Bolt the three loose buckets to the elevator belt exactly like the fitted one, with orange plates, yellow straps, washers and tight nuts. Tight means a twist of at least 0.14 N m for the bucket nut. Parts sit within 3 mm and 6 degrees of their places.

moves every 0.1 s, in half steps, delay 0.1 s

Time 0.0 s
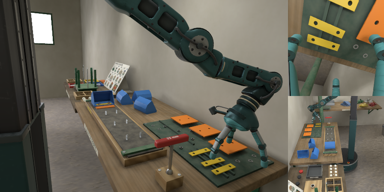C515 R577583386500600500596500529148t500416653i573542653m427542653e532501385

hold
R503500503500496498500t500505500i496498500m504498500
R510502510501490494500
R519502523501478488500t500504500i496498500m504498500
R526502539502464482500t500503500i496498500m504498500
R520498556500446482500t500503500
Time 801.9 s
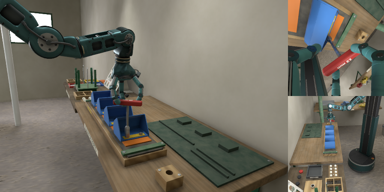C515 R485554423509593463519462409072t500455653i538522653m462522653e427502393

R500498500
hold
hold
hold
hold
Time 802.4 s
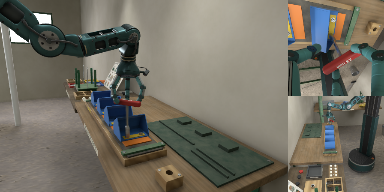C515 R485553423503594467510467406072t500455653i538522653m462522653e428502393

R491506496481460494500
R481510496464418488500
R477510495459402480500
R477510491463404473500
R481508483472402471500
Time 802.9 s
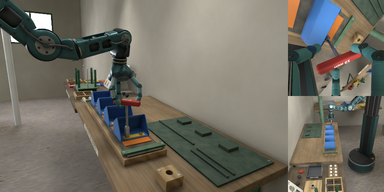C515 R483555421531585457547447429072t500455653i538522653m462522653e420506396

R487504476480398473500
R494494474489396477500
R499482475495396485500
R503476476500394492500
R507478479500392498500
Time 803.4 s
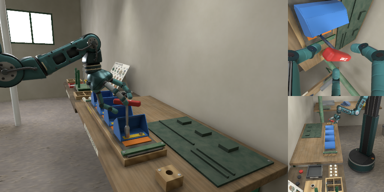C515 R481553416574566506566425505072t500455653i538522653m462522653e398525377

R512484482498392500500
R516490483498392500500
R520494486495392503500
R521496488491392504500
R522494493480394506500
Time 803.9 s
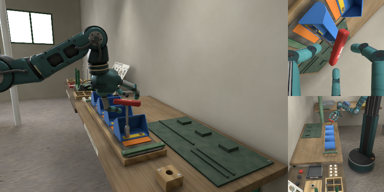C515 R483550413541567562537426556072t500455653i538522653m462522653e407522371

R523492497469396503500
R521490505462400497500
R519494508457402490500
R516514512457402480500
R511534513464416477500
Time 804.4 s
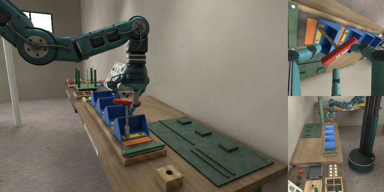C515 R488549412481585549468447579072t500455653i538522653m462522653e432504379

R499532504493484494500
R488520491522558513500
R481514483539594519500
R478512487542598514500
R475510494540600505500
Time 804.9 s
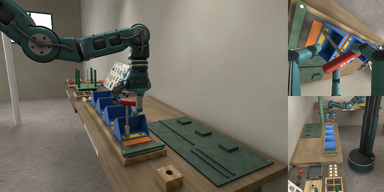C515 R488555413483585550471447580072t500455653i538522653m462522653e430506378

R472508504535602500500
R473506510526604496500
R476504513516604493500
R482500516507604495500
R488500518502604498500
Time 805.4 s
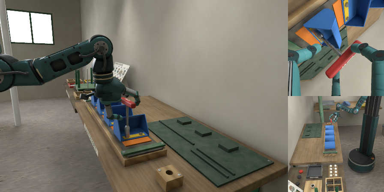C515 R482556414544567560538426555072t500455653i538522653m462522653e404524370

R492500519502602500500
R495500521502604500500
R499500524501606504500
R502498525502606511500
R507496522506604520500
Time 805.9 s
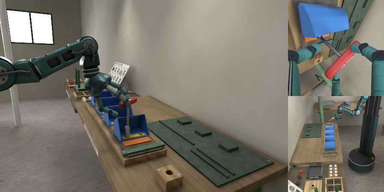C515 R481556418575566498566425498072t500455653i538522653m462522653e399524380

R512492521513604525500
R515490516522602530500
R516488512532600530500
R517488506540596523500
R518488502542592516500
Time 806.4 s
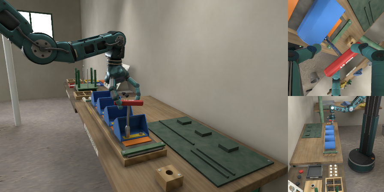C515 R483555422530584455546446429072t500455653i538522653m462522653e421506396

R506496499515532506500
R488506497481454494500
R477512495463412481500
R475512492463402475500
R481508485469400472500
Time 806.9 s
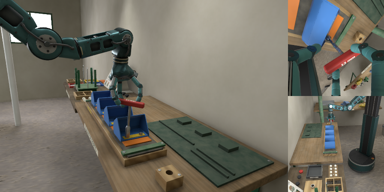C515 R483555422528586457544448427072t500455653i538522653m462522653e421506396

R487504476478400470500
R492496472487396475500
R496484472494394482500
R501478476498394491500
R507478479498392498500
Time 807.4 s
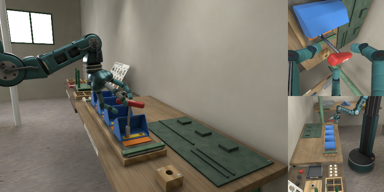C515 R481553416575566504566425502072t500455653i538522653m462522653e398525378

R512482482500392500500
R514490483500392500500
R518494484496392501500
R521496488491394504500
R522494493482396506500
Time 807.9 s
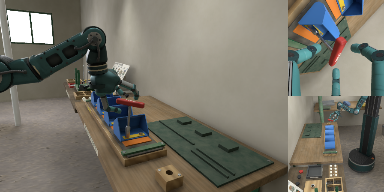C515 R483550413543567561539426555072t500455653i538522653m462522653e406523371

R523492497472396504500
R522490503464398498500
R521490509457400490500
R516510512457404482500
R513532515460406477500
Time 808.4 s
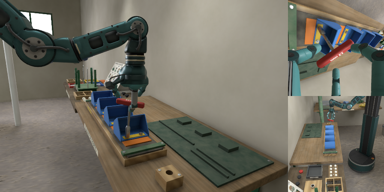C515 R488548412482584551471446579072t500455653i538522653m462522653e431505378

R508530510471436481500
R503512505488474489500
R498504500
hold
R498502500502504500500
